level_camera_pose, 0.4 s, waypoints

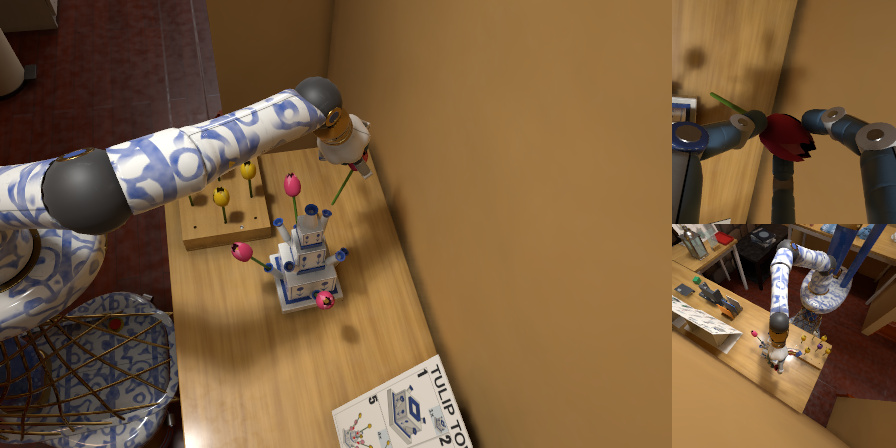R 107 764 602, 35 88 31, 94 -35 -5, 32, tips 0 -24 146, 21 12 147, -21 11 147. Base. Camera 1794, 8 86 51, 100 -9 0
R527691400535588531594465495032t500500500i500500500m500500500 B500500500

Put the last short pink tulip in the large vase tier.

R541690378534594508589470465017t500504499i494498498m507497498
